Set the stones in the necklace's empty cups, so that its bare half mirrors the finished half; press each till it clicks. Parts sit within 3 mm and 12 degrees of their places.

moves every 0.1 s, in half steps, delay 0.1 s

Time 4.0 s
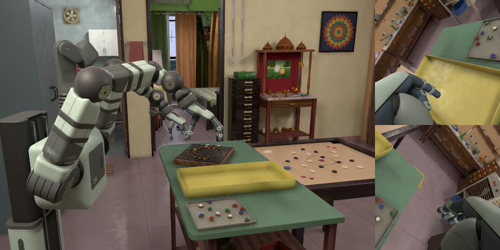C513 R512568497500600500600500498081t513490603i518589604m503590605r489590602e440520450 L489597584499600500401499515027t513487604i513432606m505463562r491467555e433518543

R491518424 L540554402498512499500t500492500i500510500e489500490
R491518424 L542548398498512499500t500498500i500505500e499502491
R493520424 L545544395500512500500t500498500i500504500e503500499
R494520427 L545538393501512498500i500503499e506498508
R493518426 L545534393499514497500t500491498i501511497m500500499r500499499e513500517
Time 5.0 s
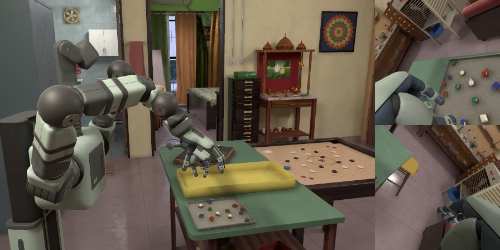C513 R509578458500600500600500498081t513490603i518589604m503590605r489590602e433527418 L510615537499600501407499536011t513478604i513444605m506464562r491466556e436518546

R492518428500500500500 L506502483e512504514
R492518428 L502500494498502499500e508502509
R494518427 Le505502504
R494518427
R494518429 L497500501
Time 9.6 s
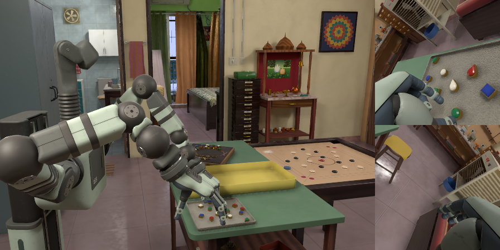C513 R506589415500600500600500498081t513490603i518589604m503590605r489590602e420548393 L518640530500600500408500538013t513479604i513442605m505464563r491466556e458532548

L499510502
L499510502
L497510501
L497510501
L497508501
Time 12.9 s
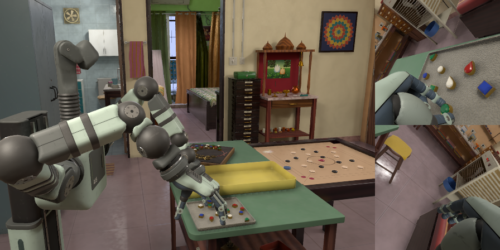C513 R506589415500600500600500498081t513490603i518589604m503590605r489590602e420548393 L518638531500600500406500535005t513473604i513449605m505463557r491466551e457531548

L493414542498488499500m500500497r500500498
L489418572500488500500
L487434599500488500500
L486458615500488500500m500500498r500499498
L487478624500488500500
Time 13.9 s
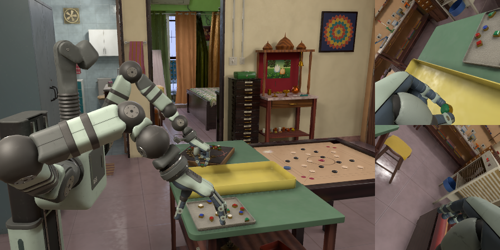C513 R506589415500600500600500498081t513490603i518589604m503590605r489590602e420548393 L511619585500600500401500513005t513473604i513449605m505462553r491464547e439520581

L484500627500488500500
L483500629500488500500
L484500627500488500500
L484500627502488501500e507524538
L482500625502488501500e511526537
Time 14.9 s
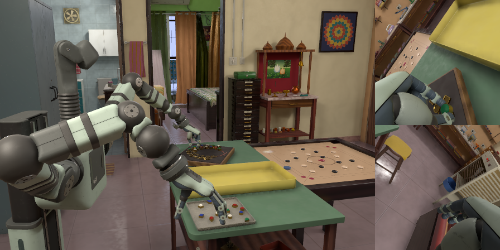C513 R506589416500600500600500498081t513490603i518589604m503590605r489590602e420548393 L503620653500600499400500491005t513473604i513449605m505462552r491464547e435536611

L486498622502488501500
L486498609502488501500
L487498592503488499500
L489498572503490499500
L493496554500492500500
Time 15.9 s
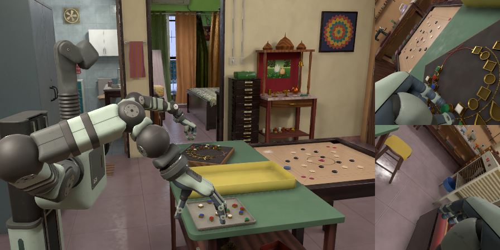C513 R506589416500600500600500498081t513490603i518589604m503590605r489590602e421548393 L500620685500600500403500477005t513473604i513449605m505462552r491464547e434557626

L499498497
hold
hold
hold
L498496493
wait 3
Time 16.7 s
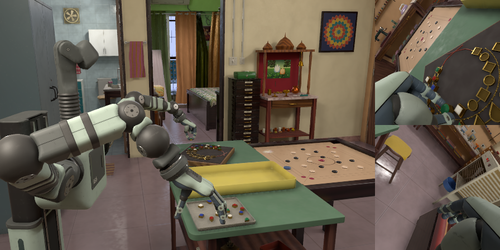C513 R506589416500600500600500498081t513490603i518589604m503590605r489590602e421548393 L500620685500600500403500477005t513473604i513449605m505462552r491464547e434556625

L501504496
L504514495
L508528490
L513538487
L513538487
L510532489
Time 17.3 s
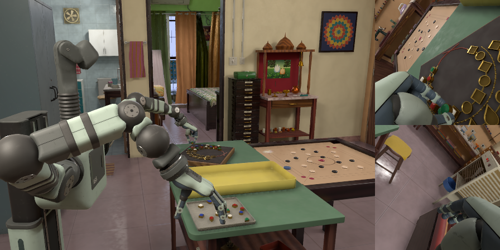C513 R506589416500600500600500498081t513490603i518589604m503590605r489590602e421548393 L502627683500600500403500477005t513473604i513449605m505462552r491464547e436559626

L505520491
L501510496
L499502497
hold
hold
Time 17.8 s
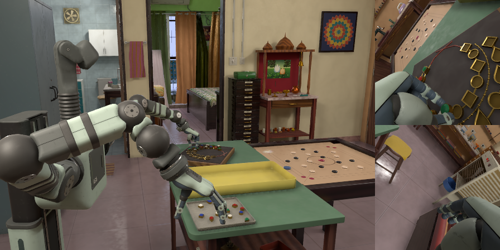C513 R506589416500600500600500498081t513490603i518589604m503590605r489590602e421548393 L503631682500600500403500477005t513473604i513449605m505462552r491464547e437560626

hold
L499502497498500499500
L501508498
L498514499
L498516499
L499514497501500498500
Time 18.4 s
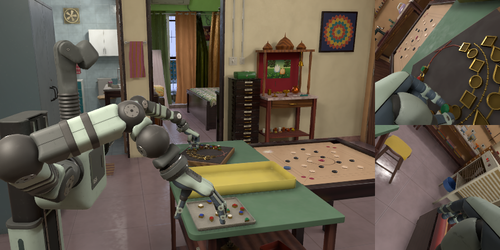C513 R506589416500600500600500498081t513490603i518589604m503590605r489590602e421548393 L504633682500600499403500477005t513473604i513449605m505462552r491464547e437562626

L499510497
L497506497
L497504497
L498504499
L498502499
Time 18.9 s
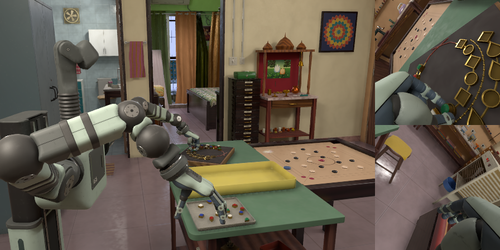C513 R506589416500600500600500498081t513490603i518589604m503590605r489590602e421548393 L504636682501600499403501477005t513473604i513449605m505462552r491464547e438563627

L496500499
L497500497
hold
hold
L498500499t501495499i501507498
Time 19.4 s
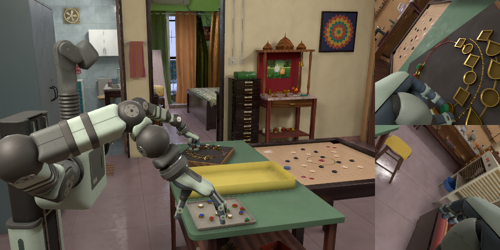C513 R506589416500600500600500498081t513490603i518589604m503590605r489590602e421548393 L504637682501600499403501477005t513473604i513449606m505462552r491464547e438563627

Lt500498499i500502499
Lt500501500i500499500
hold
Lt500501500i500499500
Lt500502500i500499500
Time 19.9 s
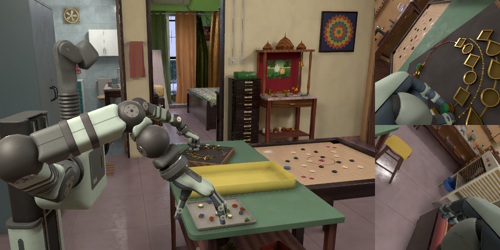C513 R506589416500600500600500498081t513490603i518589604m503590605r489590602e421548393 L504637682501600499403501477006t513474604i513447606m505462552r491464547e438564627

Lt500504500i500497500
Lt500507500i500496499
Lt500508501i500497500
Lt500508501
L496496499t500508501
L494492498t500509501
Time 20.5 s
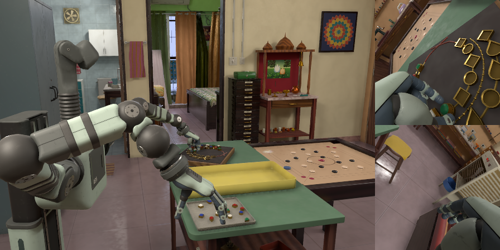C513 R506589416500600500600500498081t513490603i518589604m503590605r489590602e421548393 L504637682501600499403501477010t513475603i513442606m505462552r491464547e438564627

L496486499
L501480498498500499500t500506501
L506478500496500499500t500498500m500501504r500501503
L516486501492502499500t500496500m500500505r500501504
L520492504490500499500t500495500m500500506r500501504
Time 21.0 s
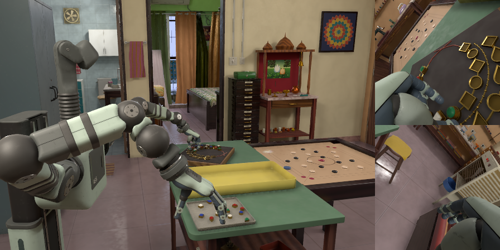C513 R506589415500600500600500498081t513490603i518589604m503590605r489590602e421548393 L506633682501600496402500478016t513482605i513443606m505463555r491465549e438565627

L515496507m500500503r500501505
L510500503498500499500m500500502r500501504
L504504499m500500502r500501504
L499508497
L497510497m500500502
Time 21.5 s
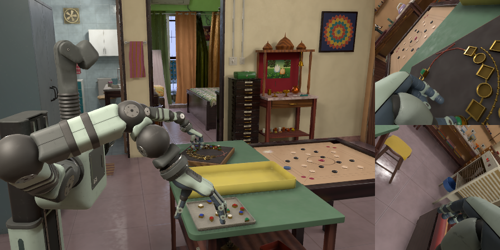C513 R506589416500600500600500498081t513490603i518589604m503590605r489590602e421548393 L509634683501600493403500478013t513479605i513442606m505463559r491466555e440571628

L496514499m500500502
L498520499
L498524499
L497524501m500500501
hold
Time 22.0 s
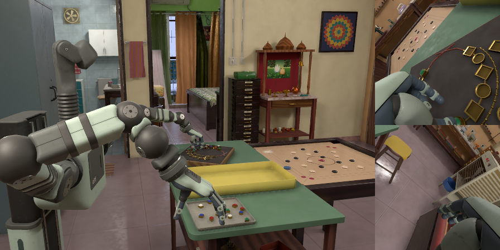C513 R506589415500600500600500498081t513490603i518589604m503590605r489590602e421548393 L509634682502600494403500478014t512479604i513442606m506463561r491466555e440573628

hold
hold
L498498493498498499500
L502476482t502500501
L511462459501496498500
L513462435501494498500t501500500
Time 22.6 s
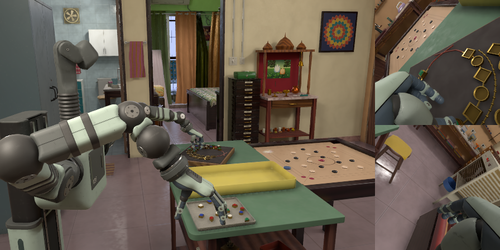C513 R507589416500600500600500498081t513490603i518589604m503590605r489590602e421548393 L510632680501600492403499477013t513479605i513442606m506463562r491466555e440564626

L515472408501490498500t499500500
L521482391503488499500
L523492383502488501500
L524498380499490502500
L526498380499490502500
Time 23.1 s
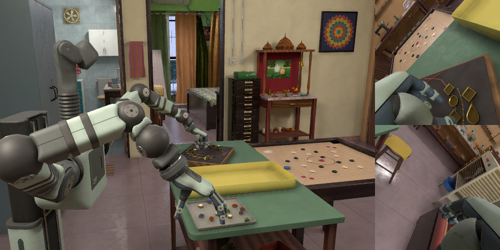C513 R506589415500600500600500498081t513490603i518589604m503590605r489590602e421548393 L515627654502600495405500467013t512479605i513442606m506463562r491466555e444541610

L526498380500488500500
L524498380500488500500
L524500382500490500500
L526500382499490502500
L526498382501490503500e526484426
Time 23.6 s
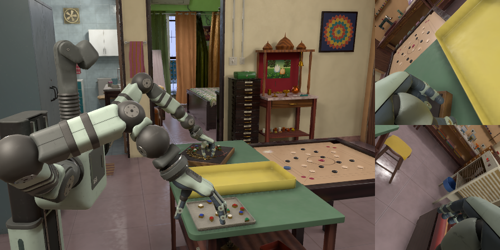C513 R506589415500600500600500498081t513490603i518589604m503590605r489590602e420548393 L522627622502600496409500458013t512479605i513442606m506463562r491466555e450531591

L526498382502490501500e527488425
L524500382500490500500
L524500382499488502500
L526498382499488502500
L526498382500490500500
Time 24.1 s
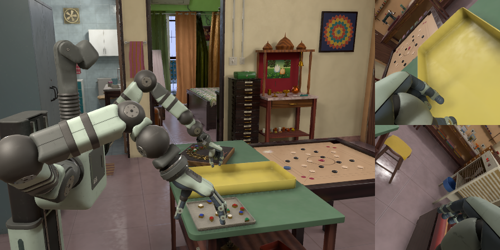C513 R506589415500600500600500498081t513490603i518589604m503590605r489590602e420548393 L529626594501600497413500450013t512479605i513442606m506463562r491466555e455529574

L525498384500490500500
L523500383501488503500
L525500384501488503500
L525504384500490500500
L524508388500490500500e521540442
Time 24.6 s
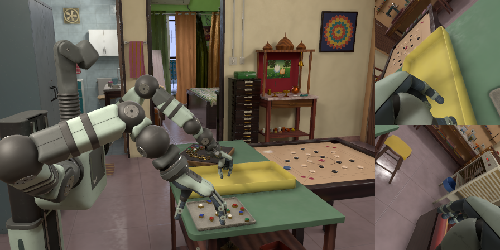C513 R506589415500600500600500498081t513490603i518589604m503590605r489590602e420548393 L536626562500600499419500441013t512479605i513442606m506463562r491466555e460533551

L521518404502490501500e529548461
L517526423502490501500e534554473
L510532449500492500500e530550480
L505532470500492500500e523542482
L502522488e516528490
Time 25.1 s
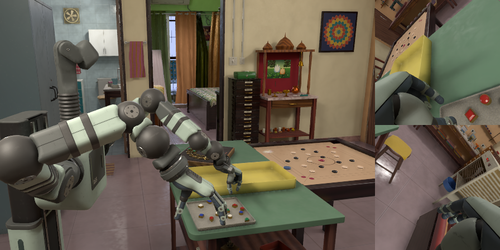C513 R506589415500600500600500498081t513490603i518589604m503590605r489590602e420548393 L542633537500600500425500434013t512479605i513442606m506463562r491466555e467546539

L499512497500498500500e511518499
hold
L499502504
hold
L497500501
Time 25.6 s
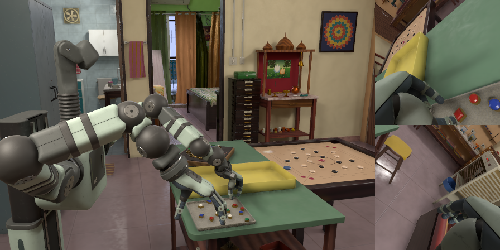C513 R506589415500600500600500498081t513490603i518589604m503590605r489590602e420548393 L542636536500600500426500432013t512479605i513442606m506463562r491466555e469548540

L497498501
hold
L497498503
L498500506
L498500506
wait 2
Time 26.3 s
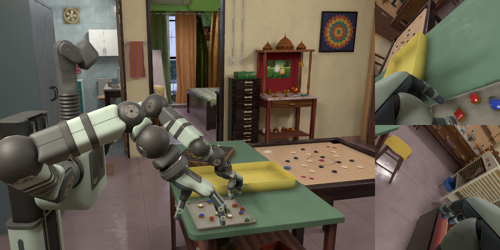C513 R506589415500600500600500498081t513490603i518589604m503590605r489590602e420548393 L542636537500600500426500432013t512479605i513442606m506463562r491466555e469548540

hold
L497504501
L497512503500498500500
L497522503
L497528501
L497526501
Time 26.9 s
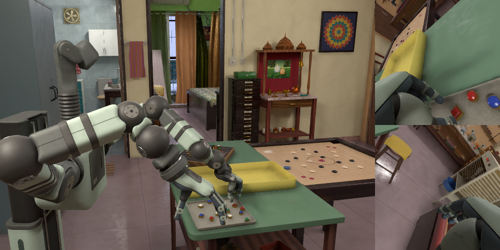C513 R506589415500600500600500498081t513490603i518589604m503590605r489590602e420548393 L542639537500600500427500432013t512479605i513442606m506463562r491466555e470550540

L497520501
L499514502
L497510503
L497506503
hold
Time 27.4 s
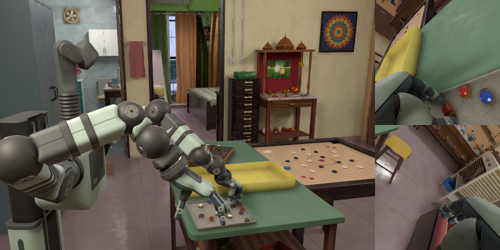C513 R506589415500600500600500498081t513490603i518589604m503590605r489590602e420548393 L542644537500600500427500432013t512479605i513442606m506463562r491466555e471553539

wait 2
Lt500495500i500505500
Lt500494500i500506500
Lt500494500i500506500
Lt500494500i500507500
hold
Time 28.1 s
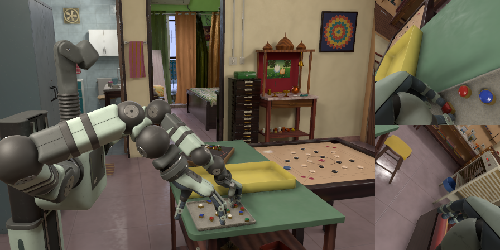C513 R506589415500600500600500498081t513490603i518589604m503590605r489590602e420548393 L542644537500600500427500432006t512474605i513448606m506463562r491466555e471553539

Lt501495498i501506498
Lt501491496i502509496m500500497r500500498
Lt501490496i502509496
L497496501t501488497i502510497r500500497
L497490501m500500497
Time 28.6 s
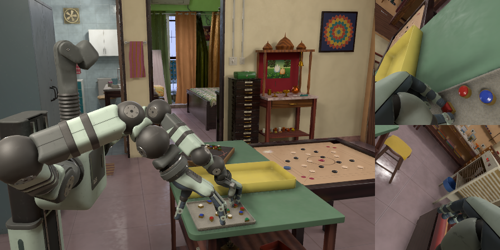C513 R506589415500600500600500498081t513490603i518589604m503590605r489590602e420548393 L542644537500600500427500432004t513473604i514450605m506463559r491466554e471553539

L496474505498502499500t501489497r500500498
L494458511498504499500
L492446531500504500500t500497499i500503499m500500497r500500498
L484438556500506500500t500497499i500504499r500500498
L479442577500506500500t500504502i499497502m500501506r500500504
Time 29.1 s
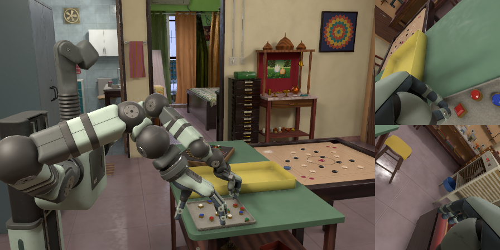C513 R506589415500600500600500498081t513490603i518589604m503590605r489590602e420548393 L541635541500600500425500434000t513465603i514456604m506463556r491466551e467543545

L483466558500504500500t500501502i500500502
Lt500499501i500502501
L499500502t500496500
Lt500498499i500504499
L501498492500504500500t500500499i500501499
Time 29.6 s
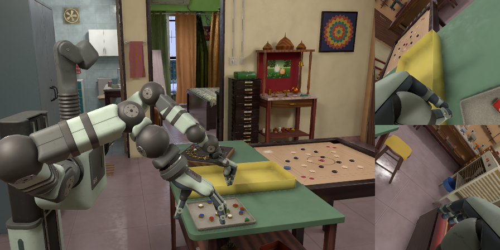C513 R506589415500600500600500498081t513490603i518589604m503590605r489590602e420548393 L538629550500600500423500436000t513466605i514456606m506464562r491466555e465539550

L505498478500508500500t500506500i499494500
L506498477500518500500t500511500i498485501
L503498484501530498500t500511500i499485500
L500498494499542497500t500508500
L498498499498552499500i500495498
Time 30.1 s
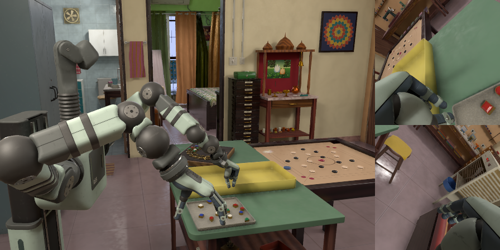C513 R506589415500600500600500498081t513490603i518589604m503590605r489590602e420548393 L540629545500600500413500450009t513476604i513447607m506464563r491466555e464537552

L501498496500556500500
L504498487501556498500
L505500478501556498500
L505502478500556500500
L506506481500556500500
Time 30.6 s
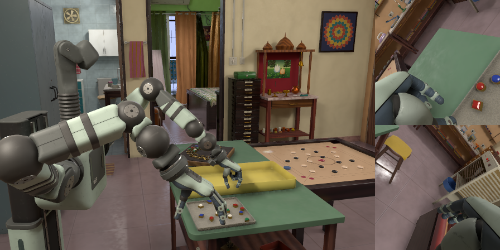C513 R506589415500600500600500498081t513490603i518589604m503590605r489590602e420548393 L541629542500600500400500499013t513479604i513443605m506464563r491466555e464536562

L505510485501556498500
L504516489501554498500
L501518490500556500500
L500518494500556500500
L499518497501556498500
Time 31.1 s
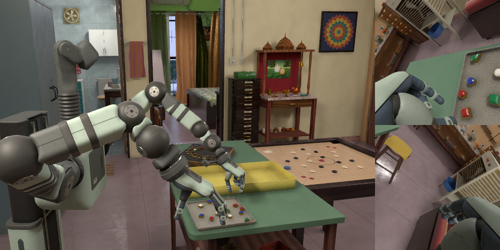C513 R506589415500600500600500498081t513490603i518589604m503590605r489590602e420548393 L542633537500600500413499549013t513479604i513443605m506464563r491466555e468542569

L497514501501548498500
L497510501500540500500
L497506501500528500500
L499504502500516500500
hold
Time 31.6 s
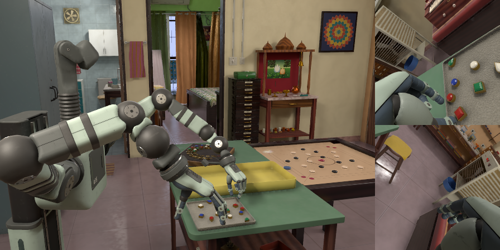C513 R506589415500600500600500498081t513490603i518589604m503590605r489590602e420548393 L543636537500600500436500577013t513479604i513443605m506464563r491466555e472548572

hold
hold
L497506501
L498516499
L499524497
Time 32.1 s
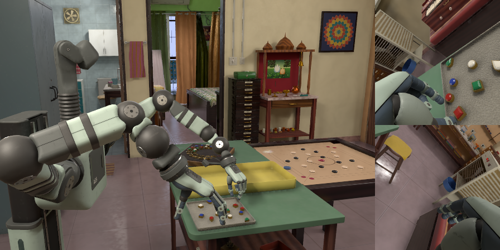C513 R506589415500600500600500498081t513490603i518589604m503590605r489590602e420548393 L543637537500600500437500578013t513479604i513443605m506464563r491466555e472549572

L499526497
L498524499
L497520501
L497516501
L497510501
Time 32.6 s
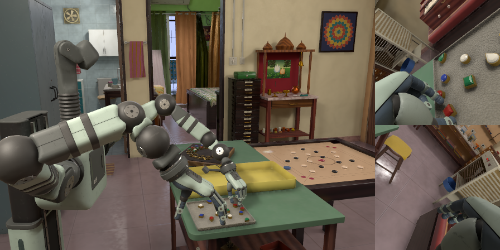C513 R506589415500600500600500498081t513490603i518589604m503590605r489590602e420548393 L543644536500600500437500578013t513479604i513443605m506464563r491466555e475553572

L499504502
L499502502
L497500501
hold
hold
hold
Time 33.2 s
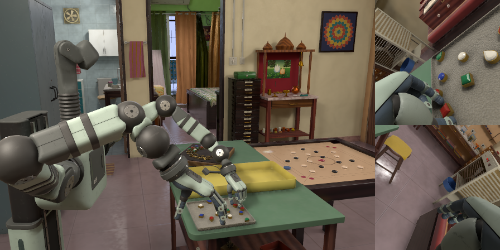C513 R506589415500600500600500498081t513490603i518589604m503590605r489590602e420548393 L543645536500600500437500578013t513479604i513443605m506464563r491466555e475554572

Lt500496500i500504500
L497500501t500494500i500505500
Li500505500
Lt500495500i500506500
Lt500496500i501506500
Lt500498499i500503499
Lt500494498i501507497m500500498r500500499
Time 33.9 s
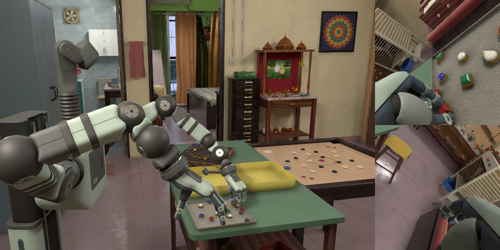C513 R506589415500600500600500498081t513490603i518589604m503590605r489590602e420548393 L543645536500600500437500578005t513474605i513448606m506464563r491466555e475554572

Lt501491497i502508497m500500497r500500497
L499496504
L499488504498496499500t501490498i501508498m500500497
L498472506498492499500m500500497r500500498
L495456509500486500500t501491498r500500498
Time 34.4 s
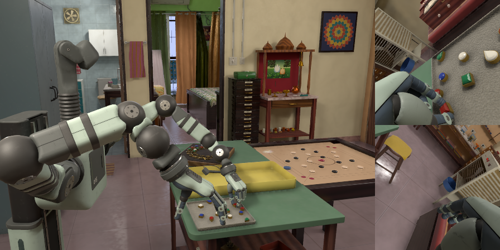C513 R506589415500600500600500498081t513490603i518589604m503590605r489590602e420548393 L543644536500600500437500577004t513473604i514449606m506464560r491466553e475553572

L489442526500480500500
L483434551500474500500t501492497i502509497m500500497r500500498
L478440581500472500500
L471456602500472500500r500499498
L469476616499472502500m500500498r500499498
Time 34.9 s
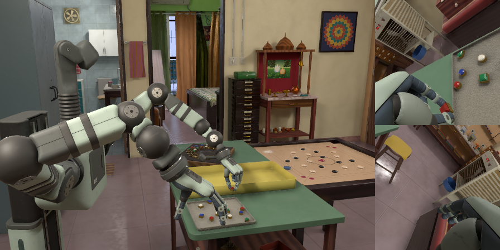C513 R506589415500600500600500498081t513490603i518589604m503590605r489590602e420548393 L539629549500600500421500562004t513473604i514449606m506463555r491466550e463538579

L467490620499472502500
L467496620500472500500
L467498620500472500500m500499499r500499499
L465500619500472500500e462500557
L465500621500472500500
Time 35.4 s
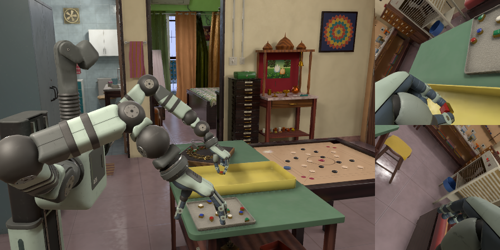C513 R506589415500600500600500498081t513490603i518589604m503590605r489590602e420548393 L531627581500600500408500539004t513473604i514450605m506463553r491465548e452534594

L467500622500472500500
R497498501 L467500620500472500500
L467500620500472500500
L467500620502472501500
L465500619502472501500
